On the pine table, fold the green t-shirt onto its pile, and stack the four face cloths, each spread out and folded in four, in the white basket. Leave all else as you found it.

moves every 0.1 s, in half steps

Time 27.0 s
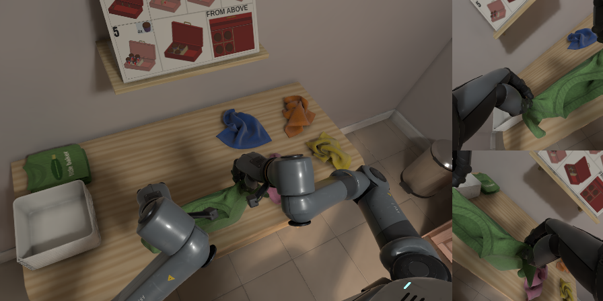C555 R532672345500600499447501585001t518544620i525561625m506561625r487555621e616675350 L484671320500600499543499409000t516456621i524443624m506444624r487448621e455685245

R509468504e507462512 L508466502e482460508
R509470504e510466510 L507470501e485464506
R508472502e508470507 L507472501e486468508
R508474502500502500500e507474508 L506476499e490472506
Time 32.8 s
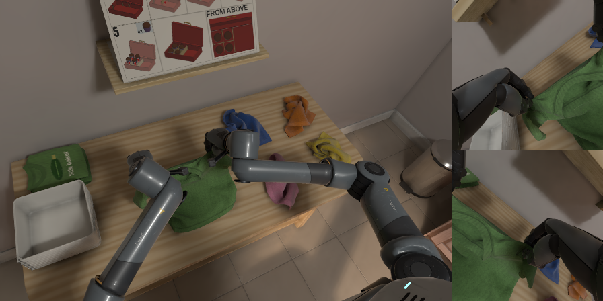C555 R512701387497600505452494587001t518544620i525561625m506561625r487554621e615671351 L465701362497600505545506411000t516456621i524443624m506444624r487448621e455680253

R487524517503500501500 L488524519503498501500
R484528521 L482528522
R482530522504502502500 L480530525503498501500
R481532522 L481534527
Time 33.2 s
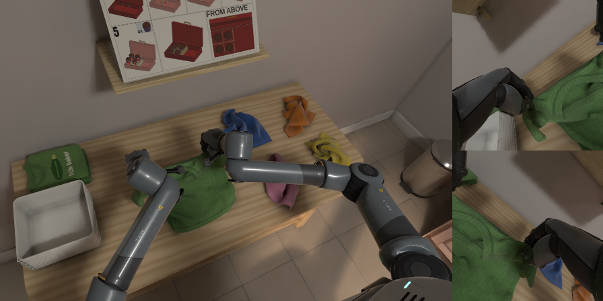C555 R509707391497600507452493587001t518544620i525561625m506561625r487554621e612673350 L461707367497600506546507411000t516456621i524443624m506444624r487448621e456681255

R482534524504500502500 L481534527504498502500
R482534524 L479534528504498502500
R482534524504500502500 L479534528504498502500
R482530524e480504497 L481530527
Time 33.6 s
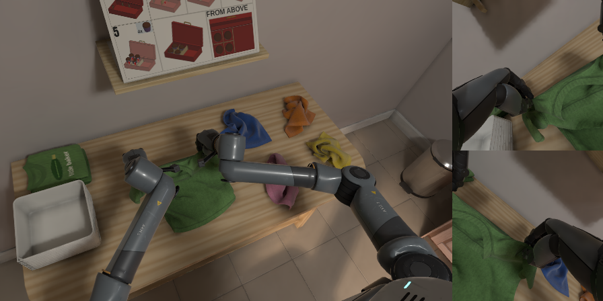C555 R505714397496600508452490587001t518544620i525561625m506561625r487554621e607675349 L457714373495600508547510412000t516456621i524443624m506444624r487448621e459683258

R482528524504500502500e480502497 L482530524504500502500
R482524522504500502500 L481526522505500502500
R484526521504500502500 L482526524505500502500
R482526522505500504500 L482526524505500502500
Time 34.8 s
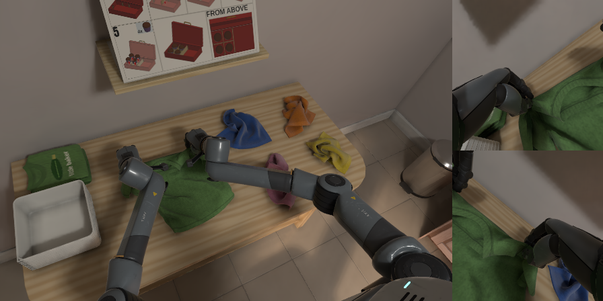C555 R494731411491598516451481585001t518544620i525561625m506561625r487554621e593680344 L445731389491598517546520413000t516456621i524443624m506444624r487448621e467686269

R484522521506498503500 L486522520
R486522520 L486522520504500502500
R486520520504500502500 L486520520504500502500
R488520519505500504500 L487520517504498502500
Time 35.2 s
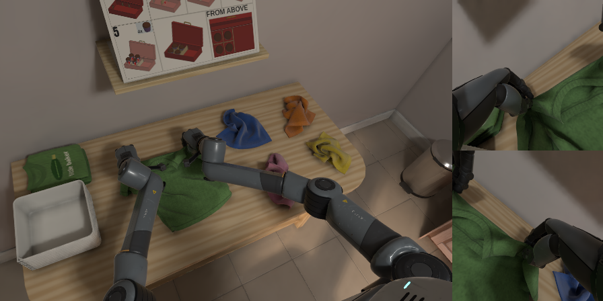C555 R490736416489597519451478584001t518544620i525561625m506561625r487554621e586680341 L442736393489597520546523414000t516456621i524443624m506444624r487448621e471686274

R488520516 L488520516504498502500
R490516515504498502500 L490518515504500502500
R492512514 L491512512
R494510510503500501500 L495508507503500501500
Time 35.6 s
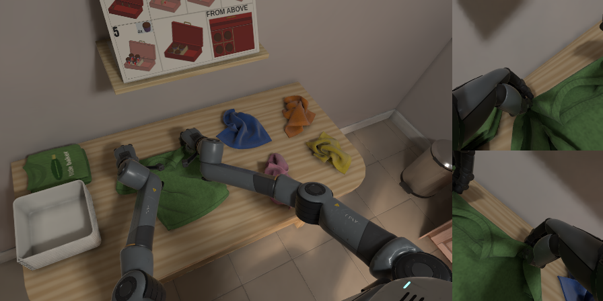C555 R488740419487597521450475583001t518544620i525561625m506561625r487554621e579681337 L439740397488597522546525415000t516456621i524443624m506444624r487448621e476686278

R496504505 L498504504
hold
hold
hold
hold
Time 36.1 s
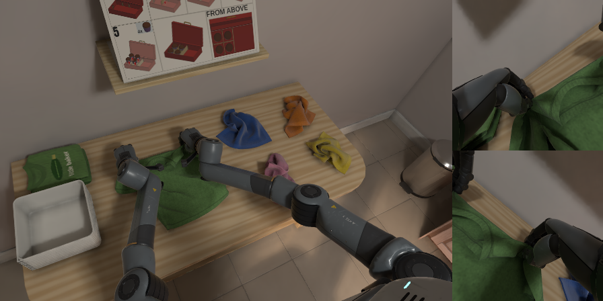C555 R488740420487597522451474583001t518544620i525561625m506561625r487554621e577681336 L439740397488597523546526415000t516456621i524443624m506444624r487448621e477686279

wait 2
R501500502501500502500t502521490i498481492m500489495 L499500503501500502500t505474486i498519492
R499500503t502517492i499483493m500491496 L499500503503500501500t503488495i499511496m500505498r500497500
R498500505503500501500t501511496i499487495m500493497r500501500 L499498503503500501500t501506501i500499500m500497500r499492500
R498498504504500502500t499498500i500494498m500497498r500505500 L497498502504500502500t500509502i500498500r499493500
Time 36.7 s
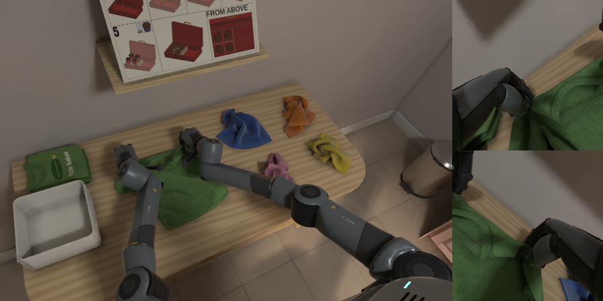C555 R488740420486596523451473583001t518544621i525561625m506561625r487554621e576681335 L439740398487596524545527415000t516457621i524443624m506444624r487445621e477686279

R498498504504500502500t499485503i500504500m500505500r499511500 L496500505504500502500t501517502i501492500m500491500r499492499
R498500505505500502500t499488503i500501500m500501500r499506500 L497500506504500502500t500509502i500496501m500497501r500497500
R497500506506500503500t499483502i501508500m500507500r499509500 L498498505504500502500t500509500i501493500m500494500r499493500
R497500506505500504500t499494501i500502500m500502500r500502500 L498500505505500502500t500502500i500498500m500498500r500496500
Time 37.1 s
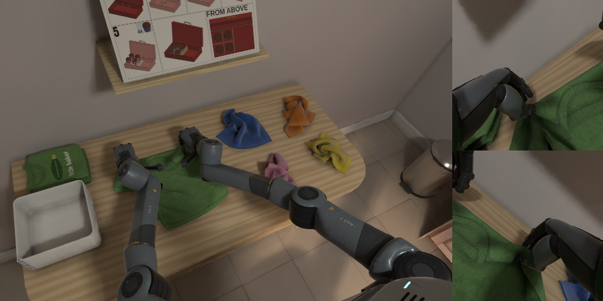C555 R487740422484595527451469582017t517530624i525563625m506564625r486563621e575681334 L438740399485595527545531416016t517470624i525437625m506437625r486438621e478686280

R498500505505500504500t500493500i501507500m500507500r499507500 L496502505506500503500t500507500i501493500m500492500r499492500
R498500508506500503500t500499500i500502500m500502500r500502500 L497500506505500504500t500502500i500498500m500498500r500498500
R498500508506500503500t500494500i501507500m500507500r499507500 L497500506505500504500t500507500i501493500m500493500r499493500
R497500506t500499500i500501500m500501500r500502500 L497498506506500503500t500502500i500498500m500499500r500498500
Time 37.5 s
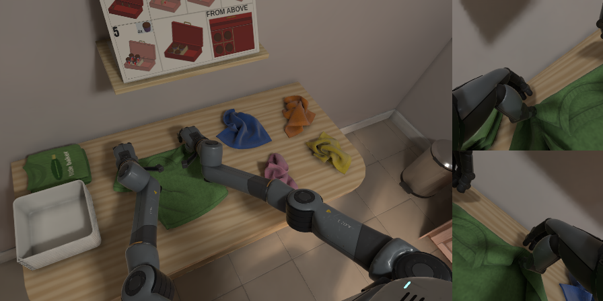C555 R486740423482594530452465580028t517524624i526569625m506569625r485569621e573682332 L437740400483594531544535417026t517475623i525432625m506432625r486432621e480686281

R498504505504500502500t500494500i501506500m500506500r499507500e482498485 L494500506505500502500t500507500i501493500m500493500r499493500
R497500506506500503500t500499500i500501500m500501500r500501500e487498489 L496500505505500502500t500502500i500498500m500498500r500498500
R497498506506500503500t500493500i501507500m500507500r499506500e496498498 L496498505505500504500t500507500i501493500m500493500r499493500
R499498507505500504500t500489500i501510500m500510500r499510500e504496507 L496500505504500502500t500511500i501490500m500490500r499490500
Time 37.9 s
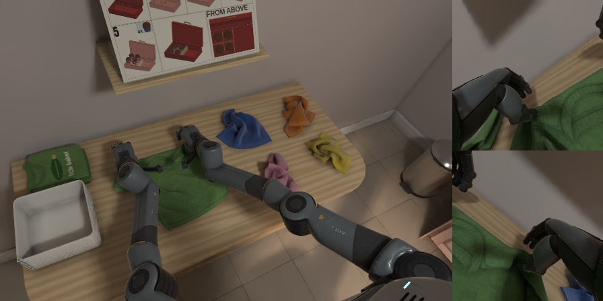C555 R485740425480592534453461579037t517520624i526574625m506574625r485574621e569681330 L436740402481592534543539419037t517480623i526426625m506426625r485426621e482686282

R503506505504500502500t500488500i501511500m500511500r499511500e510494513 L497500506505500502500t500512500i501489500m500489500r499489500
R503504505504500502500e509492511 L498500505505500502500
R505502509505500502500e506490510 L498498504504500502500
R506498510e504488511 L494494506506500503500
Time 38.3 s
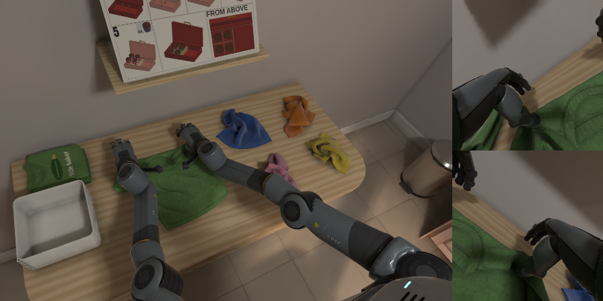C555 R485740426477590536454457578059t517509624i527584625m506584625r484584621e571680332 L435740403480591537543542420059t517491623i527416625m506416625r484415621e484686284

R505496509503500501500e504488511 L494498506506500503500
Re504492507
hold
hold
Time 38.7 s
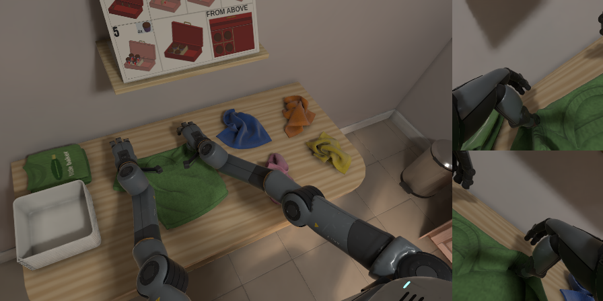C555 R486740427477590537454456577059t517508624i527584625m506584625r484585621e572678334 L435740404479589540542545421059t517492623i527416625m506416625r484415621e487685286

hold
R516506500498502497500e513472523 L501492497
R512490493e527444544 L502484492497500499500
R502470483e534438548 L504478486e459520461
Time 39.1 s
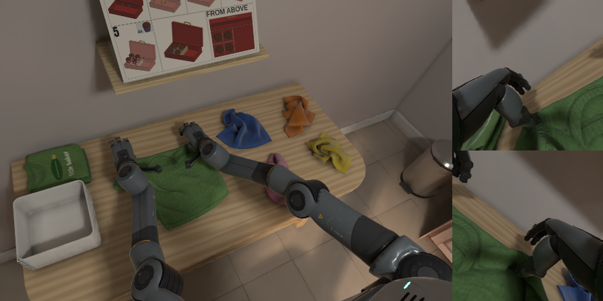C555 R488740427479591537454458578059t517509624i527584625m506584625r484585621e575672338 L435738403479589539542545421059t517492623i527416625m506416625r484415621e483686283

R501462481498498501500e534442540 L507474484496502498500e466516464
R511464482496498498500e530442533 L506468483494500497500
R515466482495498496500 L510466481494500497500
R517468481495500496500 L511468478494500497500
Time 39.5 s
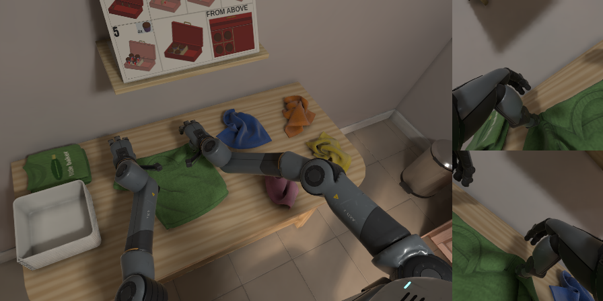C555 R489732423479591535453459578059t517509624i527584625m506584625r484585621e581660346 L436732399481591536543541419059t517492623i527416625m506416625r484415621e475689276

R519470480494500497500 L510468476494500497500
R521472477494500497500 L510470473494500497500
R526472476494500497500 L509470467494500497500
R531472473493502495500 L510468460493500495500
